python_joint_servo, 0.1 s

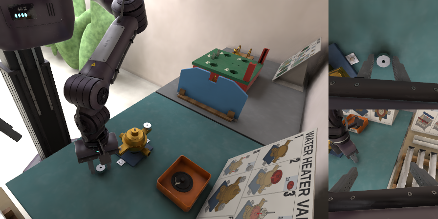R joints -22 128 -44 144 40 -18 -103, 385 -270 194, 74 30 -60, 42 -91 5, 110. L joints 81 -8 -114 62 -65 3 -46, 468 -76 19, 0 0 -100, -48 -88 0, 38. Torso joints 744. Base. Camera 799 -279 548, -42 68 -61, 80 59 11
right.servo_j([-0.385, 2.227, -0.766, 2.516, 0.690, -0.319, -1.792])
right.gripper.move(0.110)
left.servo_j([1.420, -0.143, -1.998, 1.083, -1.142, 0.049, -0.797])
left.gripper.move(0.038)
torso.move(0.744)
base.move(0.000, 0.000, 0.000)

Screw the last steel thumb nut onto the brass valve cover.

left.gripper.move(0.000)
